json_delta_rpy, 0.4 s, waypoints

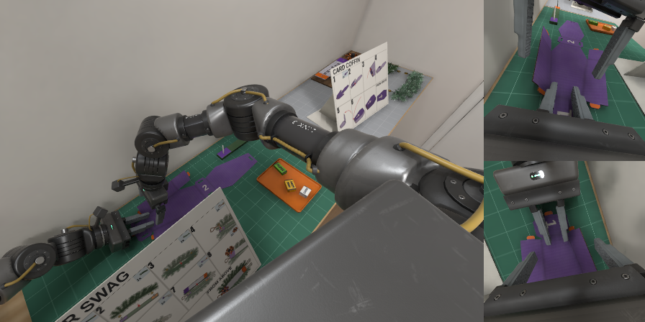R 539 45 921, 5 33 -94, 99 12 9, 110. L 524 74 878, 11 -88 -47, -99 -12 -1, 28. Base. Head -31 51. Camera 111 -39 1548, 54 -33 -78, -52 -85 0

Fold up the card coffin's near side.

{"right": {"position": {"x": 3.1, "y": 0.0, "z": -10.7}, "rotation": {"roll": -1.4, "pitch": 5.3, "yaw": -0.1}}, "left": {"position": {"x": -1.5, "y": 1.9, "z": -13.6}, "rotation": {"roll": 2.0, "pitch": 0.4, "yaw": 0.1}}}
